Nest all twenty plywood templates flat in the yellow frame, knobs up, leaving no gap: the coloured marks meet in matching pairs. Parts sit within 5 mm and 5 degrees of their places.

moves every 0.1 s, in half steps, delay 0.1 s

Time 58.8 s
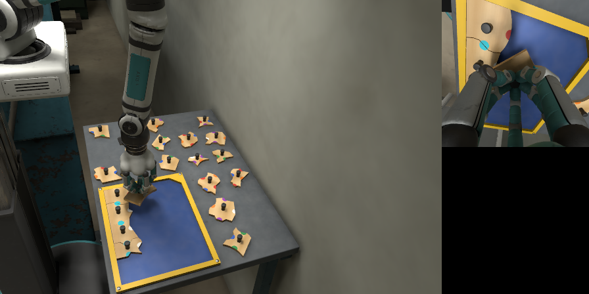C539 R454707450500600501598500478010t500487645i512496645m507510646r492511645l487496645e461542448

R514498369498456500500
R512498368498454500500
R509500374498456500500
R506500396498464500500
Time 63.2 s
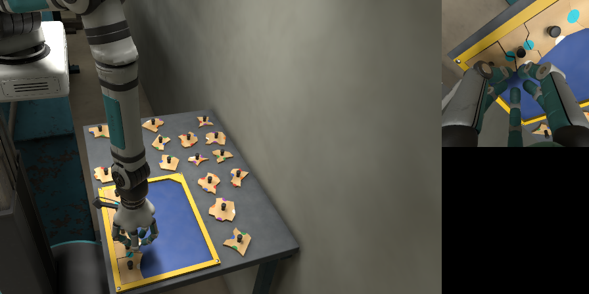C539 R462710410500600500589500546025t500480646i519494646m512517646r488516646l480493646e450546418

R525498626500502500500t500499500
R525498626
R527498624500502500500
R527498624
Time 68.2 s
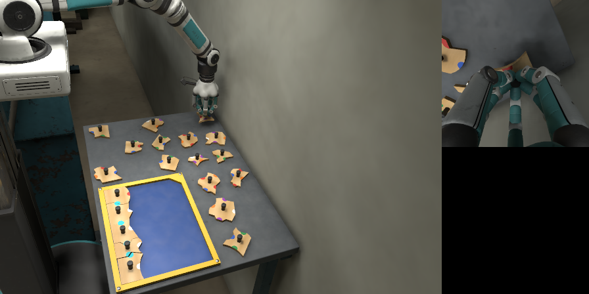C539 R498711577501600500593499537011t500487646i513496646m508511645r492511646l487496646e445579526

R457478403500494502500t500509495r507489492l512503492
R450490388500494502500m493491494l512503493
R447496380500494500500i487504492m493491494r508489492
R445498376498494500500i486504491m493490493r508488491l513504492
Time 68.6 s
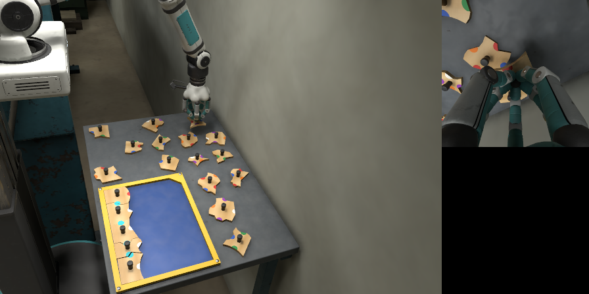C539 R489707556500600501591499541011t500487646i513496646m508511645r492511646l488496646e447559521

R445498376498494502500t500510494r508488492
R445498378498494502500t500511494i484505490m491489492r509486491l515505491
R445498378500494500500t500510494i486504491m493490493r508488492l513504492
R445498378500494500500
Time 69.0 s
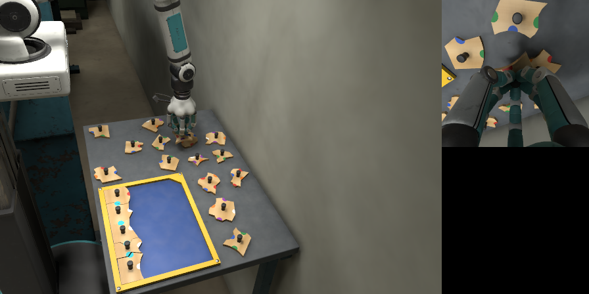C539 R477707529500600500589500545010t500487646i513496646m508511645r492511646l488496646e450548512

R445498376498494500500
R445498376498494500500
R445498378500494502500t500511494i485505490m492489492r509486490l515504491
R445500378500494502500t500510494i486504491m492490493r508487491l514504492
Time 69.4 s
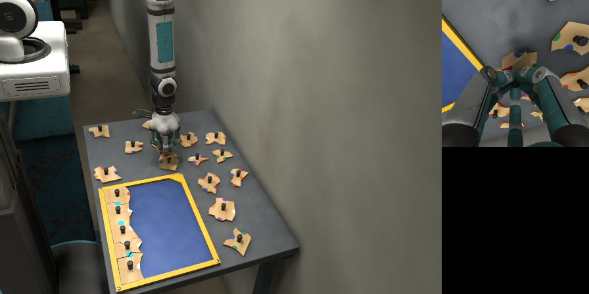C539 R465707503501600500587499549010t500487646i513496646m508511645r492511646l488496646e454543500

R447500378500494500500
R448500382498494500500t500511494i485504491m492489492r509486490l515504491
R450502390498496500500t500512493i483505489m491487491r511485488l517505489
R460508413498496500500t500514491i481506487m490486489r512483486l519506487
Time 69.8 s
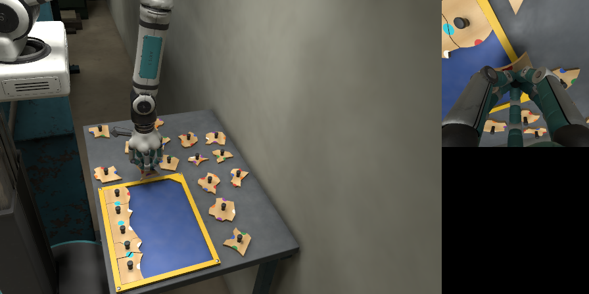C539 R453707477500600501585500553010t500487646i512496646m508511645r492511646l488496646e461543481

R472510440t500515491i480506487m489485489r512482486
R486506471l519506487
Rt500513492i482505488m491487490r510485488l517505489
Rt500510494i486504491m493490493r508488491l513504492
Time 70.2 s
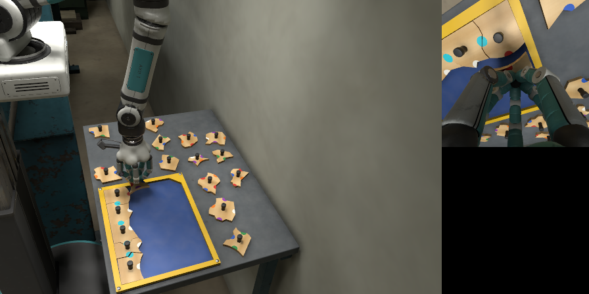C539 R449709466500600500584500554010t500488646i512496646m508511645r492510646l488496646e464545466

hold
hold
hold
R498518496
R498534496500502500500
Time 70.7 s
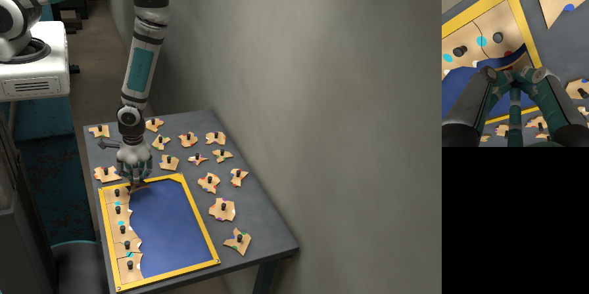C539 R449709466500600500584500554010t500487646i512496646m508511645r492511646l488496646e464545467

R498536498
R498530500
R496524500
R496518500
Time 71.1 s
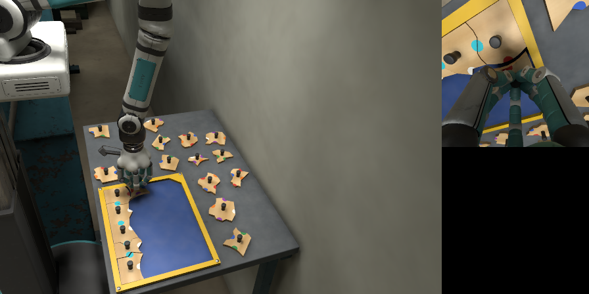C539 R449716466500600500584500554010t500487646i512496646m508511645r492511646l488496646e467553467

R496510500
R496506500
R496504500
hold
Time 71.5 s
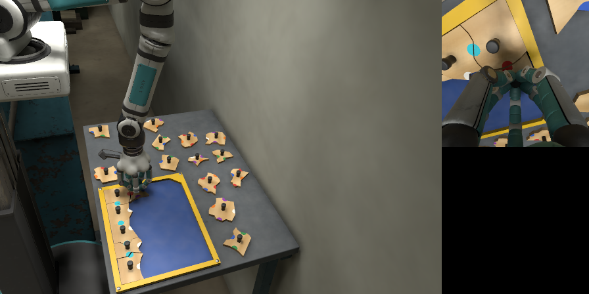C539 R448719466500600500584500554010t500487646i512496646m508511645r492511646l488496646e468557467

hold
Rm493491493
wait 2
R498500500
hold
Rt500511494i485504491m492489493r509486491l514504492
Rt500510494i486504491m493490494r508487491l513504492
hold
Rt500505497i493502496m496495497r504493496l507502496
R498502498t500501500i499500500m500500499r501500500l501500500
Rt500499500i501500500r500501500l499500500
Rm500501500
Rt500499500m500501500r499500500l499500500
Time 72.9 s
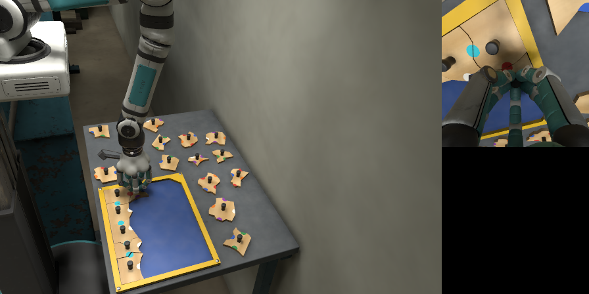C539 R448719466500600500584500554013t500486646i514496646m509512645r492512646l487496646e468557467

Rt500499500i501499500m501501500r499500500
R498488500t500494500i505498500m503504500r497504500l495498500
R498468500t500494500i507497500m504505501r496505500l494497500
R505456508t500495500i505498500r497504500
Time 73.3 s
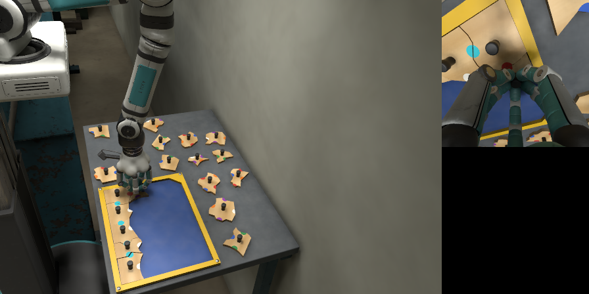C539 R448719466500600500584500554017t500484646i515495646m510514645r490513646l485496646e468557467

R516460523500502500500m502502501
R535472547500504500500
R555482572500506500500
R568490589500508500500
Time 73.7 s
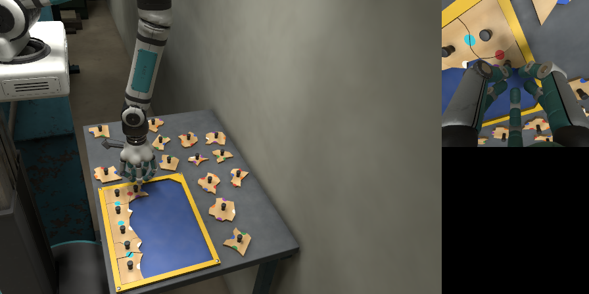C539 R452711472500600500585500552027t500479646i520493646m513518646r487517646l480493646e464547473

R573496598502508500500
R575498598502508500500
R573498594500508500500
R571498593500506500500
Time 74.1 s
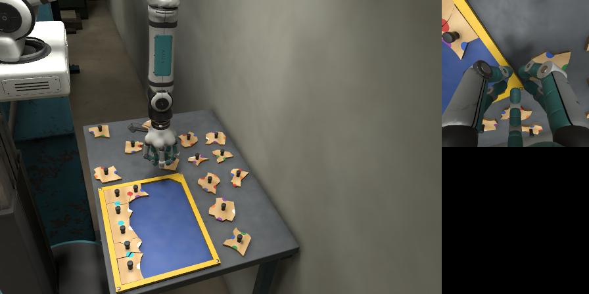C539 R468710493500600500588500547027t500479646i520493646m513518646r487517646l480493646e460546490

R573498596500508498500
R575498600502508498500
R577498600502508500500
R577498600502508500500
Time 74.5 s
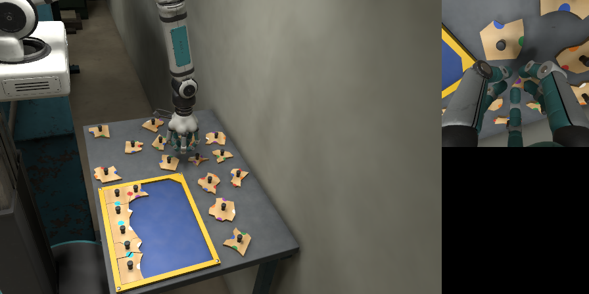C539 R484710514500600499591500542027t500479646i520493646m513518646r487517646l480493646e457550501

R577498600502508500500
R575498598502508498500
R573500594500508498500
R564502583500506500500
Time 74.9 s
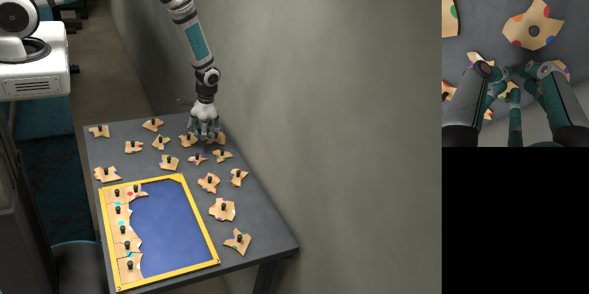C539 R501710537500600500593500536027t500479646i520493646m513518646r487517646l480493646e456560509

R546502559502504500500
R527502536502504498500
R511500513
R502498502
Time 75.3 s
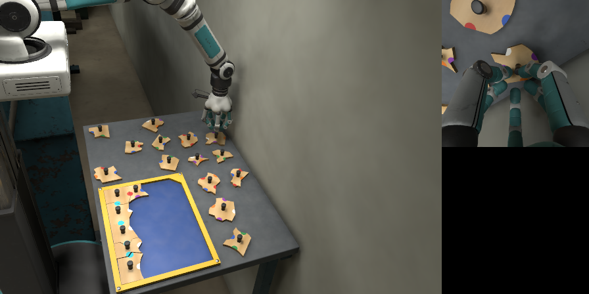C539 R512711551499600499595501533027t500479646i520493646m513518646r487517646l480493646e456572513

hold
hold
R500514498
R500530498
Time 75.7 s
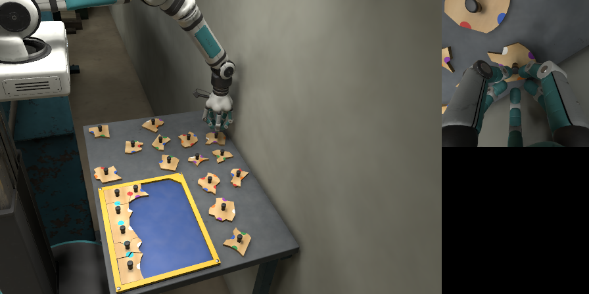C539 R512711551500600500595500532027t500479646i520493646m513518646r487517646l480493646e455572513

R498536498
R498532498t500501500m499499500r501499500l501500500
R498522498t500504500i496501500m497496500r503496500l504502500
R498512498i493502500m495493500l505502500
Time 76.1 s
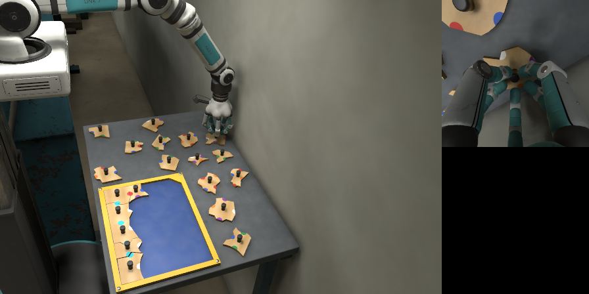C539 R512718552500600500595500532027t500479646i520493646m513518646r487517646l480493646e456579513

Rt500504500i492503500m497496500r503496500
R498500496t500504500i496502500m497496500r503496500l505501500
Rt500504500i496501500m498497500r503496500l504501500
R498494498t500501500i499500499m499499499r501499499l501500499
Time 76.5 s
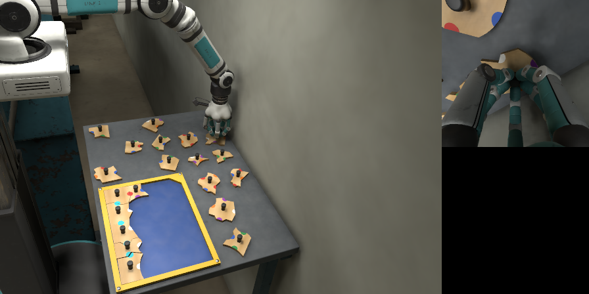C539 R512720552500600500595500532015t500484646i514496646m509512647r491513647l485495647e456581513

R498476498t500505497i491503495m495493495r505493495l508503495
R496456494t500510493i483505489m490486489r510486489l516505489
R489444481t500514491i479507486m488483486r512483486l520506486
R479442462500498500500
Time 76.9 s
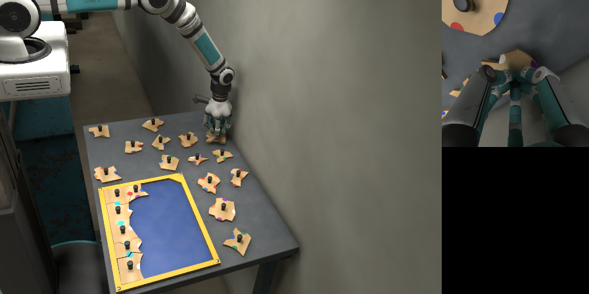C539 R512716551500600500595500532011t500486646i512496646m507510646r492511646l487496646e456576513

R465458433500494500500
R452478410500494500500m489485488l519506488
R443492398500494502500
R442496394500492502500
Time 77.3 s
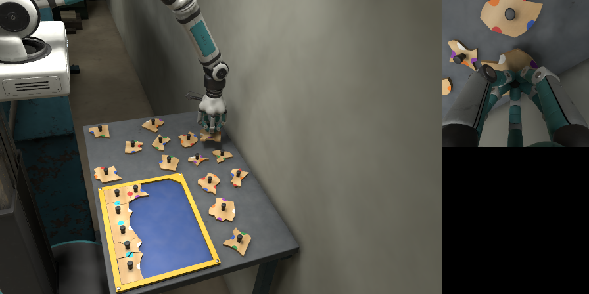C539 R505707538501600500594499535010t500487645i512496645m507510645r492510645l487496645e456560508

R440498391500492500500
R440498391500492500500
R440498391498492500500
R440498391498492502500
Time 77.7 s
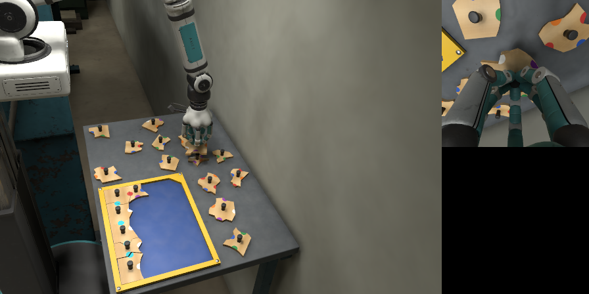C539 R492707515501600501591499541010t500487645i512496645m507510645r492510645l487496645e458549499

R440498391500492502500
R440498391500494500500
R438498391500494500500
R438498391500492500500
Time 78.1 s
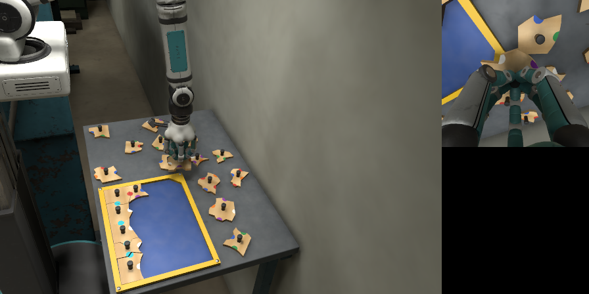C539 R479707492500600500589500546010t500487645i512496645m507510645r492510645l487496645e460544486

R440500391500492500500
R440500393500492500500
R443502396500492502500
R447504404498494502500
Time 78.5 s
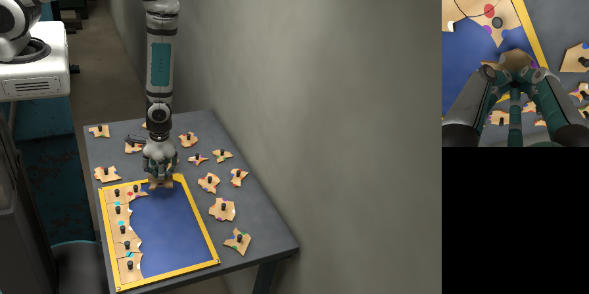C539 R466707468501600501586499551010t500487645i512496645m507510645r492510645l487496645e462543468

R457508427498496500500
R471508452
R486506477498498500500
hold
